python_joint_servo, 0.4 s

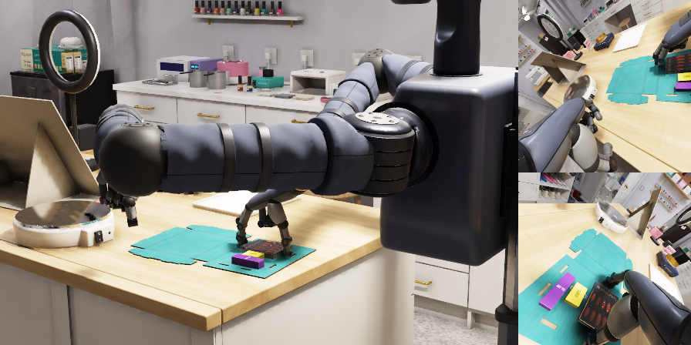R joints 99 24 -116 124 46 -75 108, 454 -37 17, 0 0 -100, 100 6 0, 90, tips 15 -5 124, 24 99 126, 6 101 125, -10 41 64, -21 39 57. L joints 98 60 -98 105 91 -51 4, 556 220 107, 0 0 -100, -76 66 0, 27, tips 16 -18 106, 16 -76 107, 6 -44 74, -10 -40 66, -22 -39 60. Torso joints 671. Base. Camera -500 1237 538, 59 -78 -23, -80 -60 -2
right.servo_j([1.736, 0.423, -2.017, 2.167, 0.811, -1.311, 1.891])
right.gripper.move(0.090)
right.move_thumb(0.015, -0.005, 0.124)
right.move_index(0.024, 0.099, 0.126)
right.move_middle(0.006, 0.101, 0.125)
right.move_ring(-0.010, 0.041, 0.064)
right.move_little(-0.021, 0.039, 0.057)
left.servo_j([1.711, 1.049, -1.717, 1.825, 1.587, -0.883, 0.071])
left.gripper.move(0.027)
left.move_thumb(0.016, -0.018, 0.106)
left.move_index(0.016, -0.076, 0.107)
left.move_middle(0.006, -0.044, 0.074)
left.move_ring(-0.010, -0.040, 0.066)
left.move_little(-0.022, -0.039, 0.060)
torso.move(0.671)
base.move(0.000, 0.000, 0.000)

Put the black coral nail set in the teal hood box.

right.servo_j([1.800, 0.440, -1.990, 2.171, 0.885, -1.292, 1.839])
right.move_middle(0.006, 0.100, 0.126)
right.move_ring(-0.010, 0.040, 0.065)
right.move_little(-0.022, 0.039, 0.059)
left.servo_j([1.693, 1.005, -1.726, 1.861, 1.508, -0.852, 0.178])
left.move_little(-0.021, -0.039, 0.060)
torso.move(0.672)
